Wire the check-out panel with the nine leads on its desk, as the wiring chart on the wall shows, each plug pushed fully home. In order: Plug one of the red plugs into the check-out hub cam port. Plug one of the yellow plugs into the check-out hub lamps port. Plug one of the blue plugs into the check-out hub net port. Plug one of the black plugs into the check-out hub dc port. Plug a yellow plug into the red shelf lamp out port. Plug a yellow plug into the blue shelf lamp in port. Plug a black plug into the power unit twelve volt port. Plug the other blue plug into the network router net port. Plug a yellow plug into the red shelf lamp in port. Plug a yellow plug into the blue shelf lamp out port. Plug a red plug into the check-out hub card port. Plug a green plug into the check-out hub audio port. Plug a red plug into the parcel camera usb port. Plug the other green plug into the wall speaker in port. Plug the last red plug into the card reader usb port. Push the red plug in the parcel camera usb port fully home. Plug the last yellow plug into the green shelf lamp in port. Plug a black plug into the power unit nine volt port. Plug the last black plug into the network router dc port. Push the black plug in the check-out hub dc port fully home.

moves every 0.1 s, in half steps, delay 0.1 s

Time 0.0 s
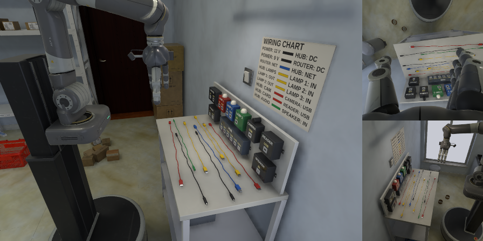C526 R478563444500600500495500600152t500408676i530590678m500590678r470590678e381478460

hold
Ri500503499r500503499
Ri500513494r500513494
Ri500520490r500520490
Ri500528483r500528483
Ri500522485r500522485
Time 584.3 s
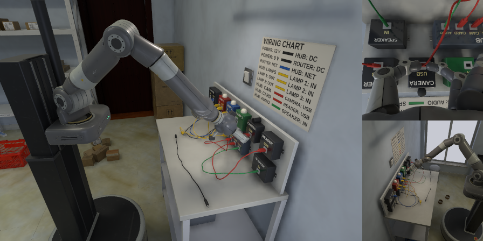C526 R575623457576562521478495597010t500485659i530627655m500518660r470618663e450513436

Rr500505496
Rr500505496
Rr500505495
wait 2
R502500504
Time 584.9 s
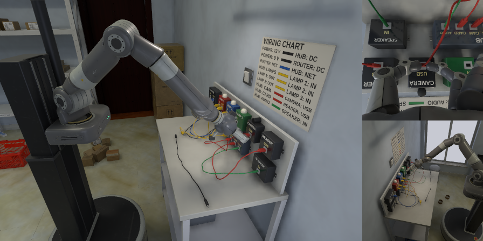C526 R575623457576562521478495597010t500485659i530627655m500518660r470623659e450513436

R507500505
R509500507
R513498508
R515498510
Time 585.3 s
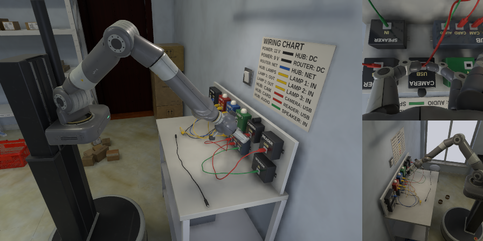C526 R575623457576562521478495597010t500485658i530627655m500518660r470622659e451513437

R517496510
R520498512
R520498512r500505495
R522498511
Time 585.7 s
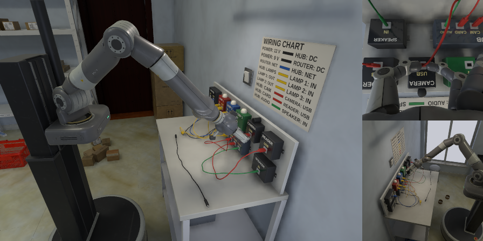C526 R576623457576562520478494597010t500485657i530627655m500518660r470622659e451514436

R520498512
R515500508
R509502505
R502502502r500505495
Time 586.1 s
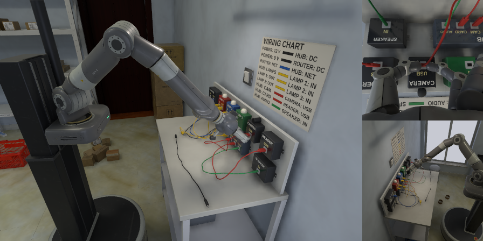C526 R576623457576562521478495597010t500485657i530627655m500518660r470623659e451514436

R498504500
R498504500
hold
hold
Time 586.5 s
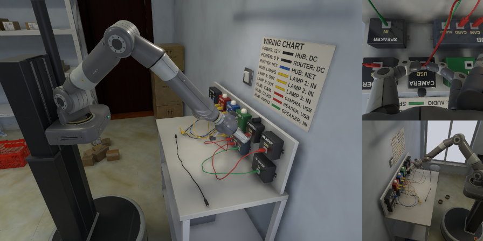C526 R576623457576561521478495597010t500485658i530627655m500518660r470624658e451513436

Rt500508496m500487494r500503498
Rt500499500m500499500r500501500
Rt500498500m500501500
Rt500497500m500503500r500499501
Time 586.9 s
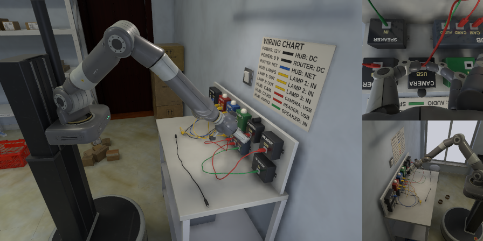C526 R575623457576561521478495597010t500484658i530627655m500517660r470625656e451513436

R502500500t500496500m500505500
Rt500493500m500505500
Ri500499501m500502500
Rr500501499
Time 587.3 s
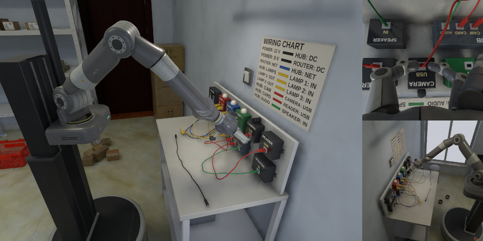C526 R576623457576562521478495597020t500479658i530627655m500522660r470624658e451514436

Ri500498501m500499500
Ri500499501
hold
hold
R496494498r500502498
